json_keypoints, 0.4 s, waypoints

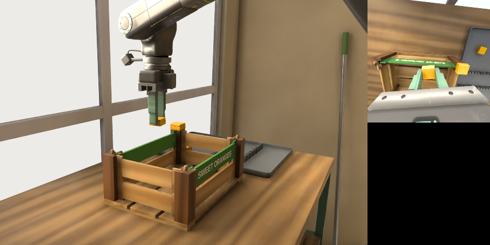R 657 246 165, 0 0 -100, 74 -67 0, 31. Base. Camera -106 479 331, 91 -36 -22, -37 -93 2
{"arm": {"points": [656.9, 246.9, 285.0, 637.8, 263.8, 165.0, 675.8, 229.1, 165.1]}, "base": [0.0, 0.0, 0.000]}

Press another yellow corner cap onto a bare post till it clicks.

{"arm": {"points": [582.1, 340.6, 288.3, 575.9, 347.9, 168.2, 589.1, 332.8, 168.3]}, "base": [-0.1, 0.2, 0.000]}
